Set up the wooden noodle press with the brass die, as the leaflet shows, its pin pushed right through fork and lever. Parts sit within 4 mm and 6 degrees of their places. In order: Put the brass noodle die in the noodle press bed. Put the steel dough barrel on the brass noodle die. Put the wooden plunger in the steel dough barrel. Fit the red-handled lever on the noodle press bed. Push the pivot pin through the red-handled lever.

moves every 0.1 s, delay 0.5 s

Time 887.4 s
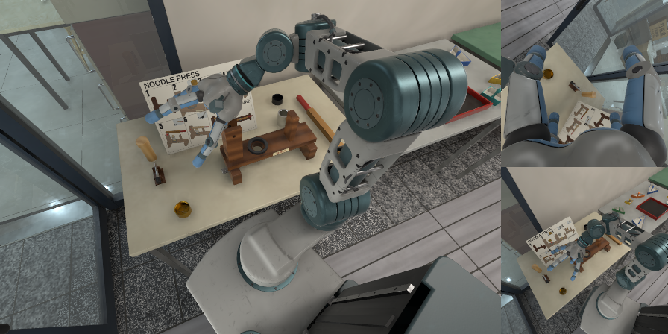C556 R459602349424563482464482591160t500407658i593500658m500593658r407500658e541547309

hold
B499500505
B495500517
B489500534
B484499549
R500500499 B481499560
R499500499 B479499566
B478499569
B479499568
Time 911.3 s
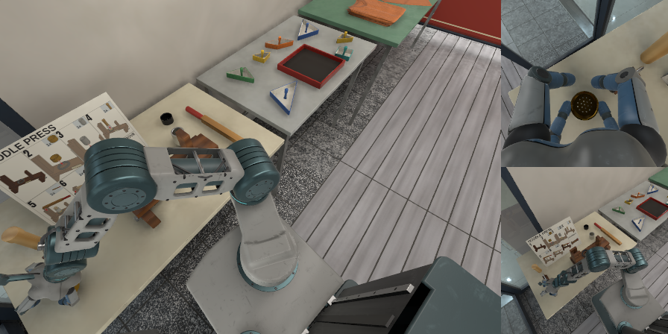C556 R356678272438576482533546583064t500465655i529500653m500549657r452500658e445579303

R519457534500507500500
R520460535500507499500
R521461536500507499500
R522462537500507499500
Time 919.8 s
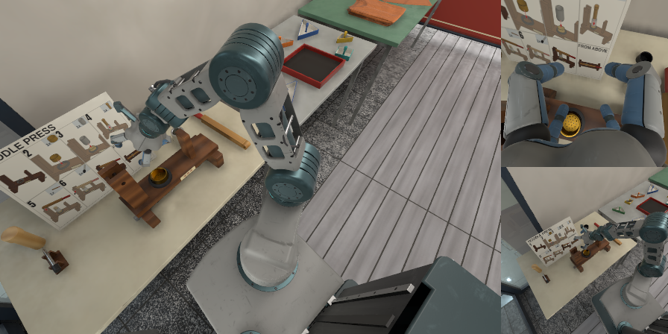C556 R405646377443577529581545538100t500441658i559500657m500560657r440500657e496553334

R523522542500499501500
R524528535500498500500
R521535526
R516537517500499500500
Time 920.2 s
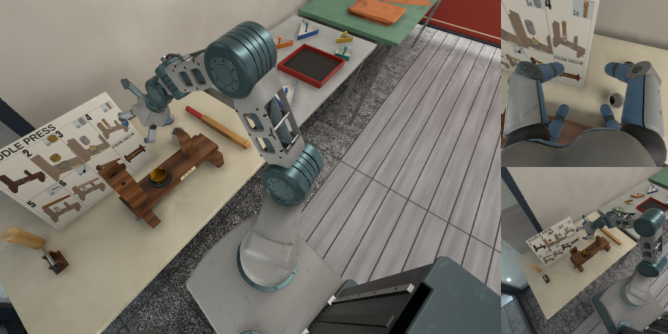C556 R405646399443578527580544540100t500441658i559500657m500560657r440500657e493557345

R508532509
R502522504
R499511501
hold
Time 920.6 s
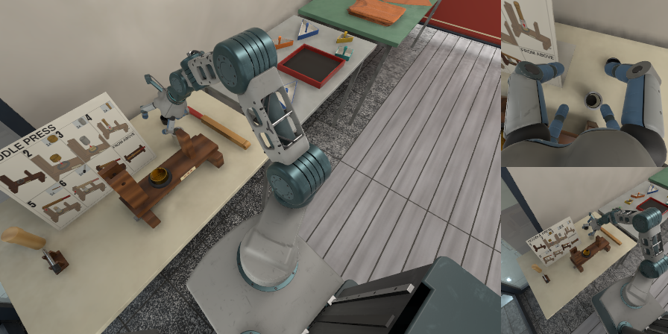C556 R415656416443578526580544541100t500441658i559500657m500560657r440500657e494565356

hold
hold
hold
R498505500
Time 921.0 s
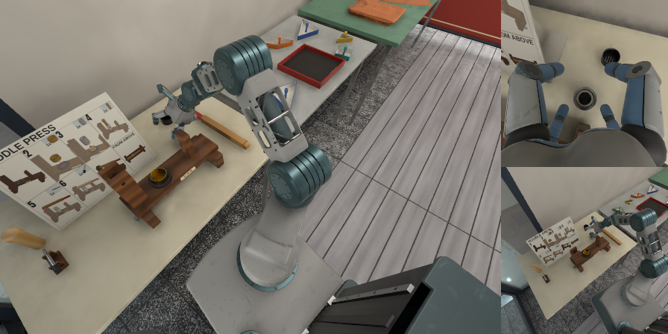C556 R418668419443578525579544542100t500441658i559500657m500560657r440500657e493571363

R496511502
R494516503
R494519503
R496517503
R497512502
R498506500
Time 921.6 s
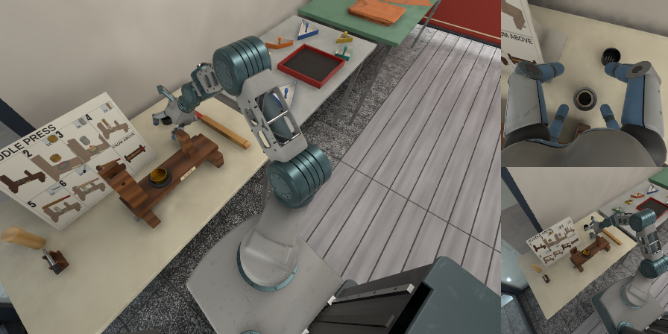C556 R417669419443578526579544542100t500441658i559500657m500560657r440500657e492572364

R499502500
hold
R500500500t500506500i494500500m500494500r506500500
Rt500512500i488500500m500488500r512500500
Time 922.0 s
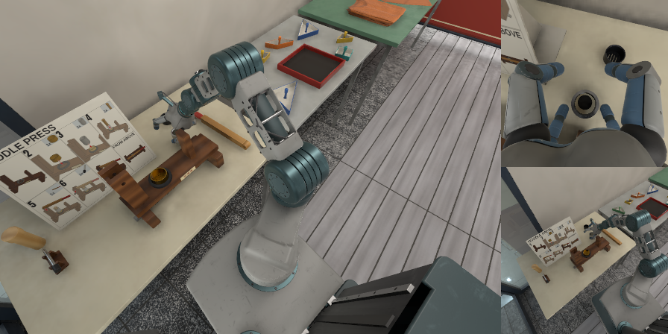C556 R415676421443578526579544542100t500441658i559500657m500560657r440500657e489577367

Rt500512500i488500500m500488500r512500500
Rt500512500i488500500m500488500r512500500
Rt500511500i488500500m500501500
Rt500503499i495500499m500494499r506500499
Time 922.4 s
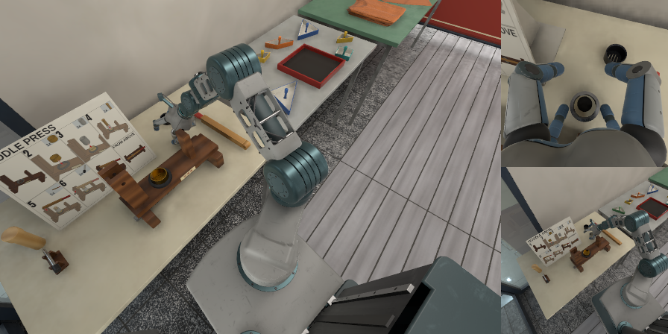C556 R414678421443578526579544542100t500441658i559500657m500559657r440500657e488578368

Rt500505497i489500496m500484496r515500496
Rt500510495i482500493m500473493r525500492
Rt500512496i481500493m500472492r527500492
Rt500508498i487500496m500473493
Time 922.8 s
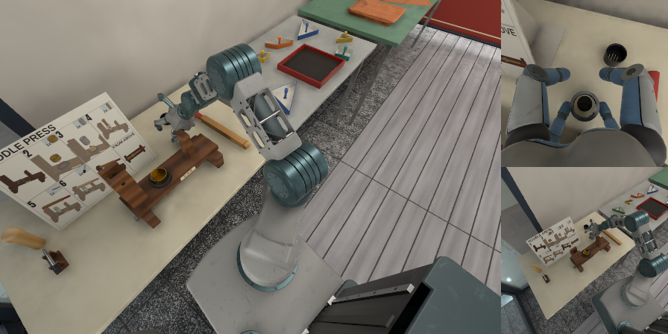C556 R414678421443578526579544542076t500455658i546500658m500551658r451500658e488578368

Rt500502500i495500499
Ri500500501
hold
Ri501500500
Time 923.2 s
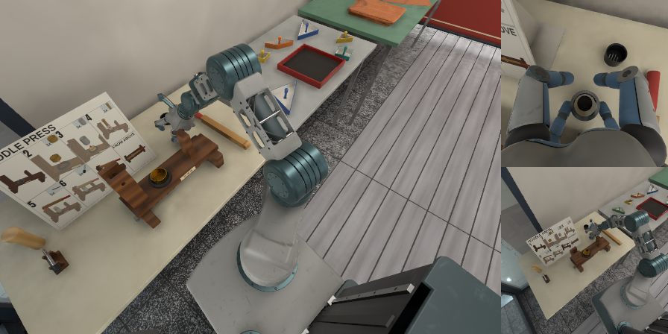C556 R414678421443578526579544542065t500465654i531500653m500549657r453500657e488578368

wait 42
R500489500
R499478499e507491492
R497463497500501500500
R496452494
R494447486500502500500
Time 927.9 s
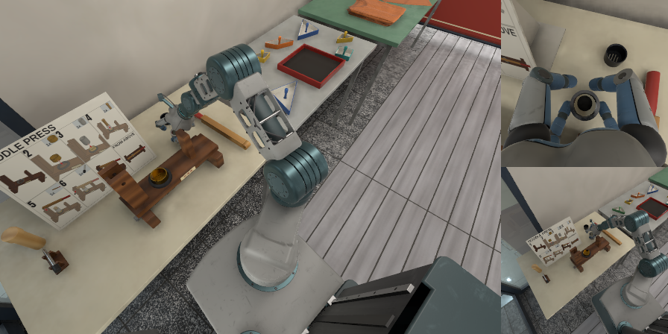C556 R414678421443578526579544542060t500469653i524500651m500549657r453500657e488578368

R493449476500502499500
R494454465500502499500
R495460458500502499500
R498467452500503500500
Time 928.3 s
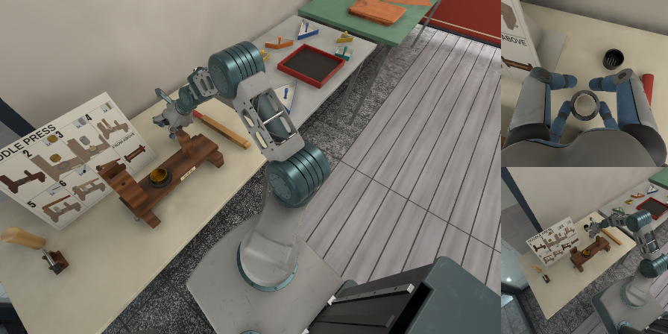C556 R414670420443578526579545541061t500469653i524500651m500549657r453500657e490574364

R500473448
R503481445499502499500
R504487444499502499500
R505494443500502499500
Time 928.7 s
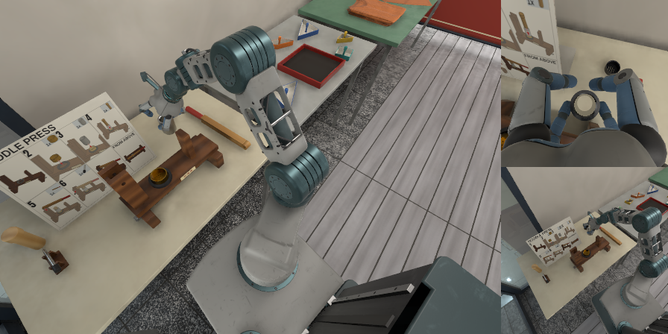C556 R411650411444578528581544539061t500469653i524500651m500549657r453500657e494562353

R506500443500502499500
R506508448500502499500
R504514455499502499500
R501517470e495503492
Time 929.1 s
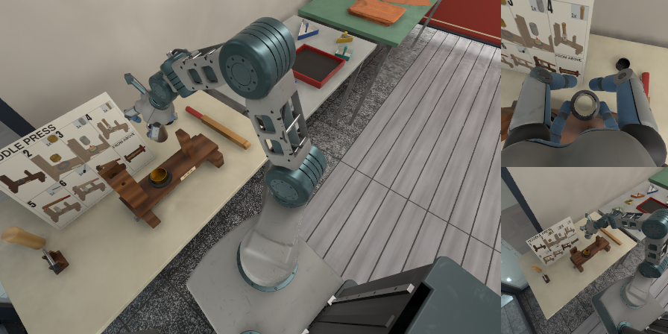C556 R411639391444578530582545536061t500469653i524500651m500549657r453500657e501553338

R498515485
R499508495500500500500
R499502499500500500500
hold
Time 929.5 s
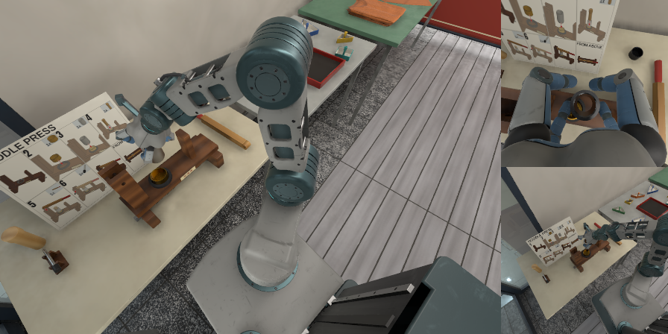C556 R413639368445578532583544534061t500469653i524500651m500549657r453500657e506549329

hold
hold
hold
hold
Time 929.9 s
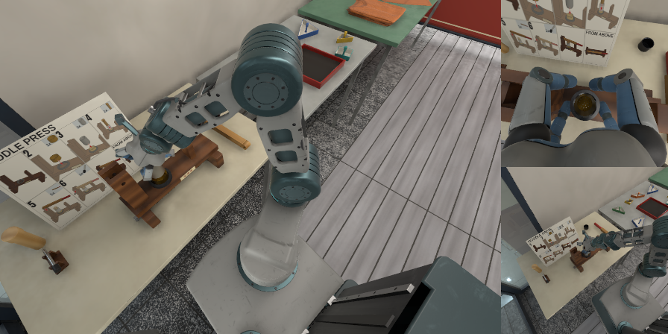C556 R413645359446578532583545532061t500469653i524500651m500549657r453500657e503550327

hold
hold
hold
hold
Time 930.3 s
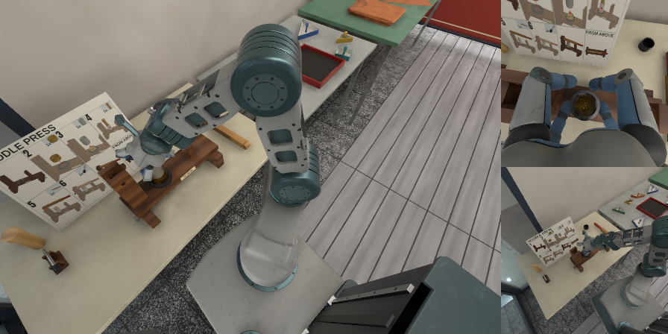C556 R413645359446578532583545532061t500469653i524500651m500549657r453500657e503550327

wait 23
R501503499
R501508499
R501510499
R501508500r525500493
R501505500t500493502i508500503m500482496r517500496
Rt500481504i524500506m500498500r500500499
Rt500474503i533500506m500509500r489500500
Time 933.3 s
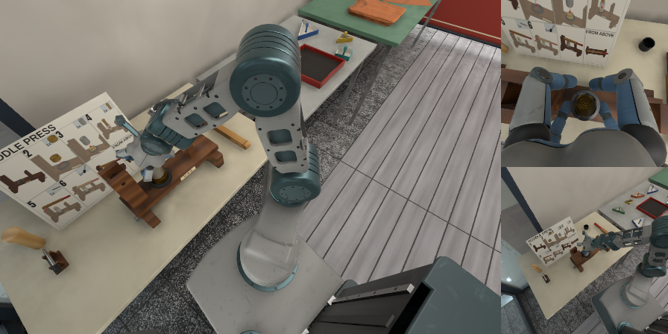C556 R413647359446578532583545532061t500469653i524500651m500549657r453500657e503551327

R501499499t500478502i528500504m500511500r488500500
Ri517500501m500511500r488500500
Rm500505500r494500500
R500499500t500499500m500501500r498500500
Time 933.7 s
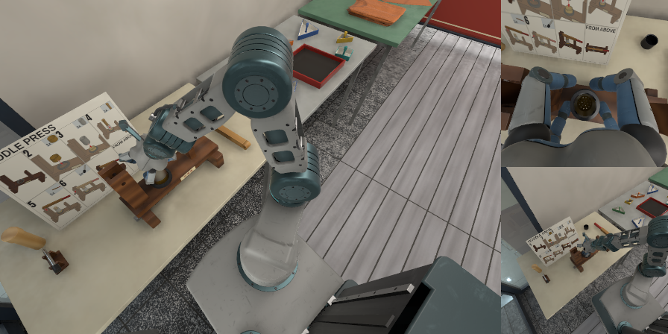C556 R413650359446578532583544532064t500466655i527500652m500549657r453500657e500551327

R502492499r501500500
R504482498t500505500i495500500m500495500r505500500
R502469497500499500500m500495500
R497458497501497500500t500505500i495500500m500495500r505500500
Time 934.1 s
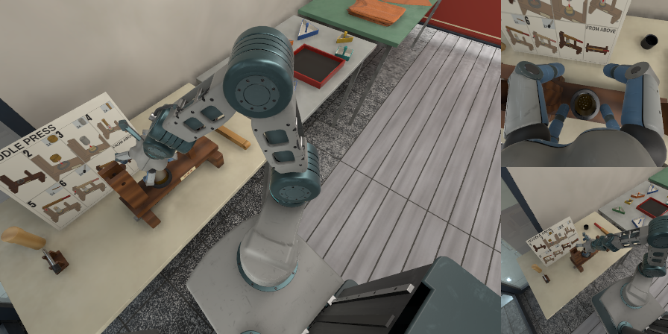C556 R413650359446578532583544532100t500441657i557500658m500560657r441500657e500551327

R489453497501495500500t500501500i499500500m500499500r501500500
R480453495500493501500t500505499i492500499m500492499r508500499
R469460491500491501500t500502500i498500500m500497500r503500500
R462469487500490502500t500507499i490500499m500490499r510500499
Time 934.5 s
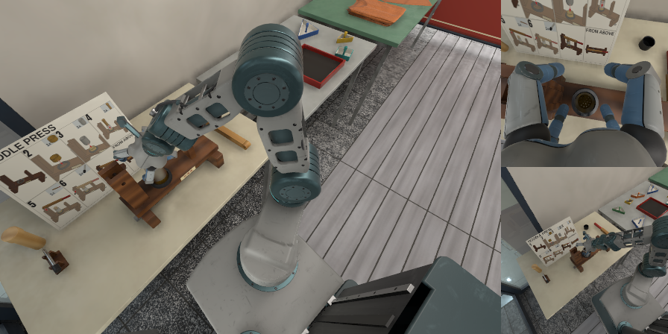C556 R414645359446578532583544533096t500443657i557500657m500558657r442500657e503550327

R456481481500490502500t500499501i502500501m500501501r499500501
R454491477500491502500
R454501474501492501500
R455508472501493502500t500499500i502500500m500502500r498500500
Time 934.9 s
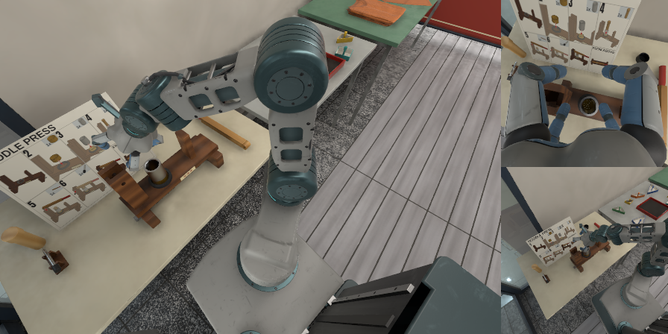C556 R408625357443577528580545540086t500447657i552500657m500553657r447500657e511548326

R456512472500493502500
R457515472500493502500
R458517472500494502500
R459519471500494502500e462515492
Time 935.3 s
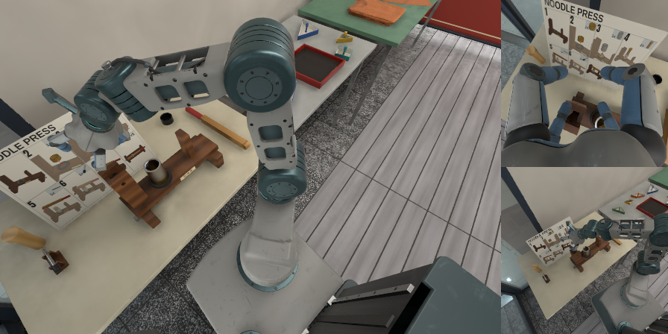C556 R389618348438576520573546550084t500448658i551500658m500551658r449500658e500549328

R459520472500494502500e461519491
R459521473500494502500
R459521473500494502500
R459521473501494502500
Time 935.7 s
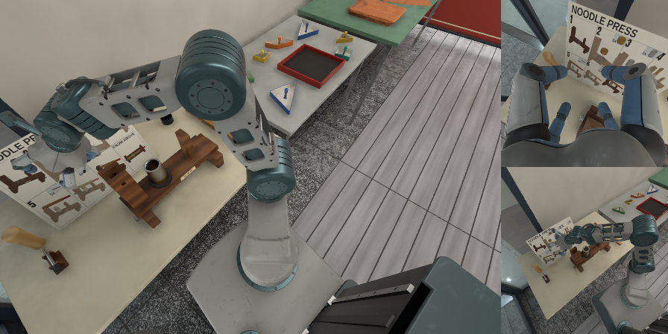C556 R371624336435575513567547558086t500448658i552500658m500553658r447500657e483552327

R458522475501494502500
R458522476500494502500
R458524477500494502500
R459525479500494502500
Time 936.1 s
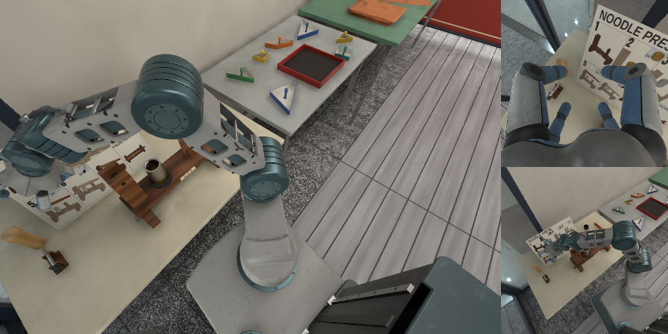C556 R353632324433574508561548563086t500448658i552500658m500553658r447500657e466559324

R461527483500494502500
R466528488500496501500
R476524494500498501500
R486517497
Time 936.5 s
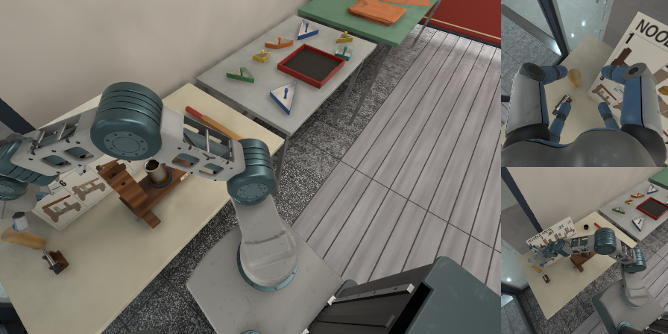C556 R335641314432573502554549569086t500448658i552500658m500553658r447500657e449568320

R494508500
R499503501
hold
hold
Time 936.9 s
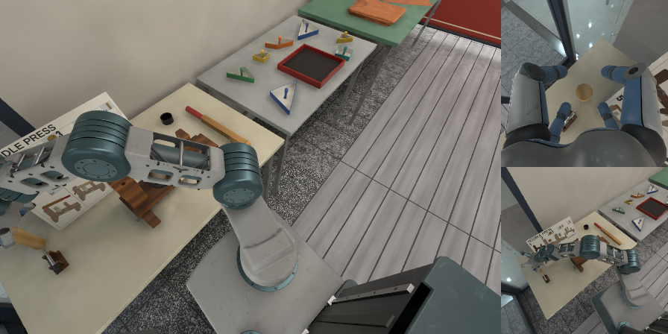C556 R319653307431573498549549572086t500448658i552500658m500553658r447500657e433579316

hold
hold
R498505500
R495511500
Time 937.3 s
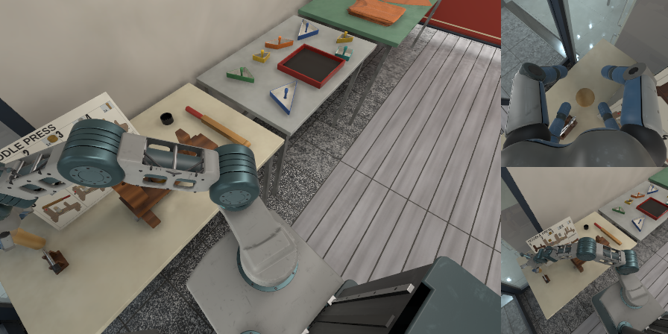C556 R317656306431572497548549573086t500448658i552500658m500553658r447500657e429583315

R492517500
R491518500
R493517501
R494512499
R497506500
hold
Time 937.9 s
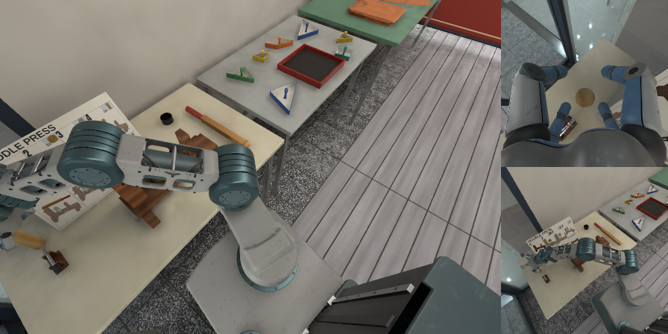C556 R316658307431572497548549573086t500448658i552500658m500553658r447500657e427584315

hold
Rt500506500i494500500m500494500r506500500
Rt500512500i488500500m500488500r512500500
Rt500512500i488500500m500488500r512500500
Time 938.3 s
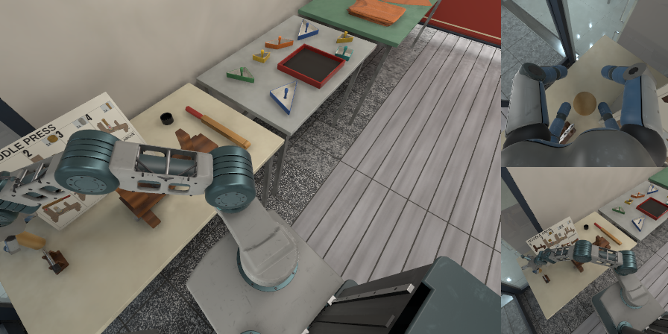C556 R313665307431572498548549573086t500448658i552500658m500553658r447500657e424589314

Rt500513500i487500500m500488500r512500500
Rm500495500r505500500
Rt500502499i496500498m500494498r506500498
Rt500503497i491500496m500486495r513500495
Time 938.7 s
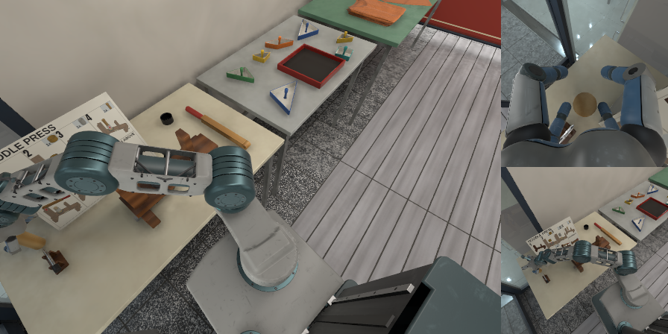C556 R312666307430572497548549573081t500450658i550500658m500550658r450500658e423589314

Rt500508495i485500493m500478492r521500492
Rt500509496i485500494m500478492r522500492
Rt500506498i490500496m500479493r521500493
Rt500502500i496500499
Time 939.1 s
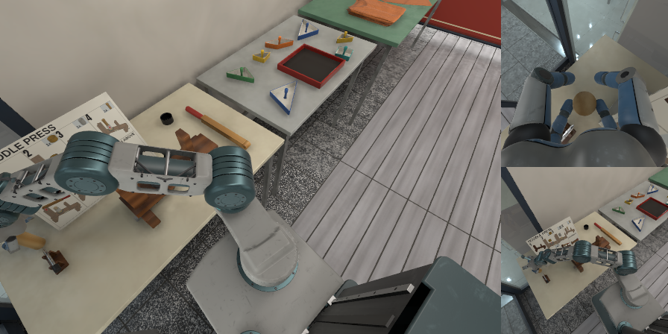C556 R312666307430572497548549573059t500465658i536500658m500543658r458500658e423589314

Ri499500500
Ri501500500
hold
hold
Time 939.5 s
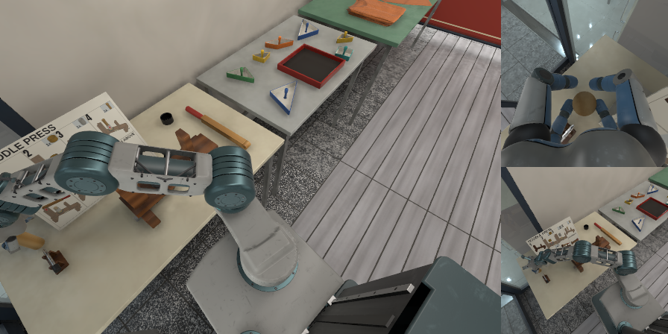C556 R312666307430572497548549573049t500472653i522500651m500541657r459500657e423589314

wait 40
R501498500
R503491501
R507482504e511493505
R516474511500501500500e520484509
R525468519500503500500
R531468525500505500500
R535470529500506500500
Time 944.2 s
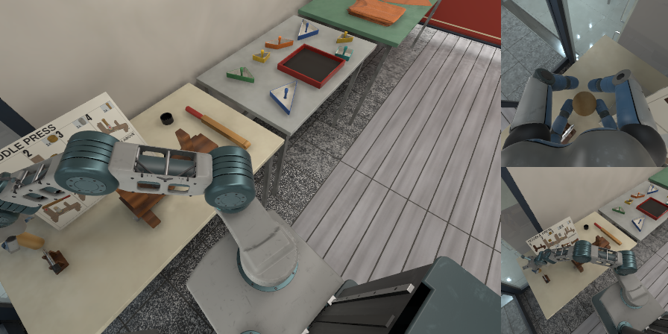C556 R313665307430572497548549573049t500473653i521500651m500541657r459500657e424589314

R537473533500506499500
R537475535500506499500
R537478536500506499500
R537479536500506499500
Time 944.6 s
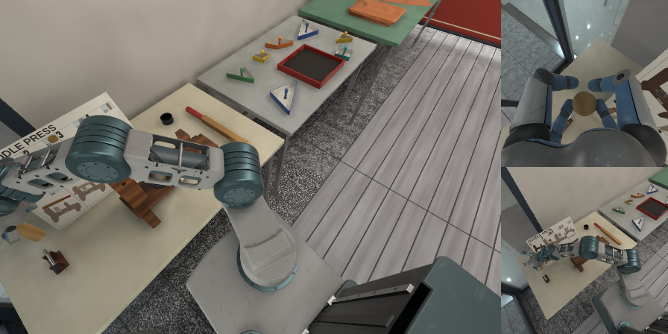C556 R320654312430571499550549571049t500473653i521500651m500541657r459500657e431583317

R538479536500506499500
R538480536500505500500
R539481536500505500500
R541482534499506499500
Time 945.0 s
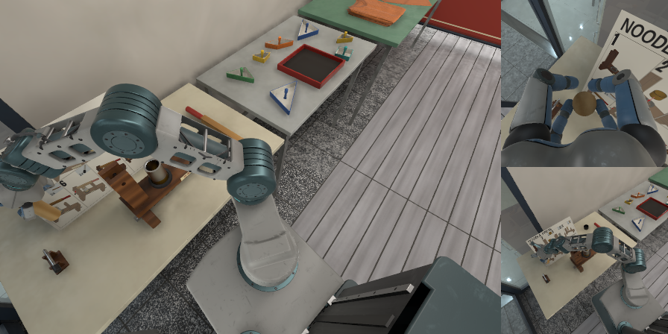C556 R336643326430571506556549567048t500473653i521500651m500541657r459500657e446571323

R542482532499506499500
R543481529500506499500e542488505
R546482526500506499500
R548482523500506499500
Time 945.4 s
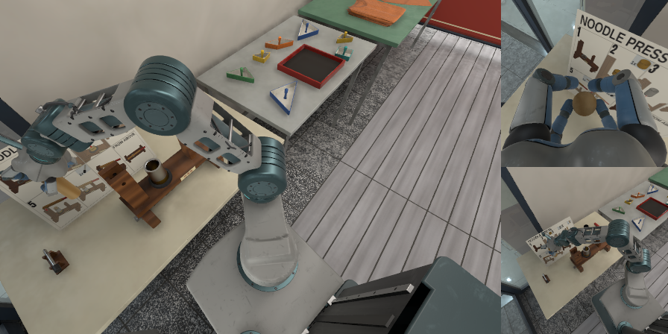C556 R352634341430571511561550562048t500473653i521500651m500541657r459500657e462562328

R549482518500506500500
R551484513500506499500
R553485507500507499500
R553487502500507499500
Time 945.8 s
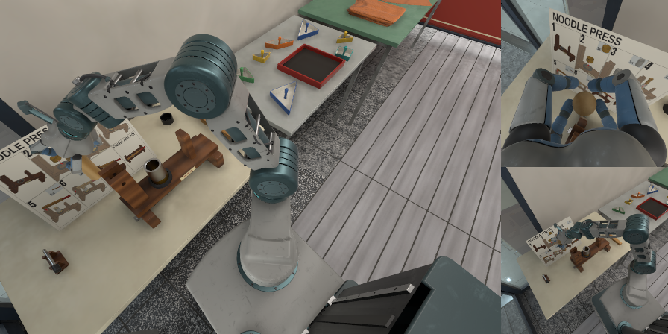C556 R370626354432571517566550556048t500473653i521500651m500541657r459500657e479556331

R549490497500507499500
R543495494500506499500
R530501494499504499500
R518505495
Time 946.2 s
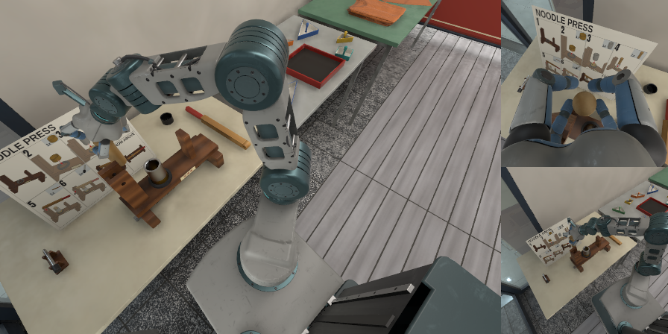C556 R391619360434571523571549551048t500473653i521500651m500541657r459500657e498551330

R507504498500501499500
R502502499
hold
hold
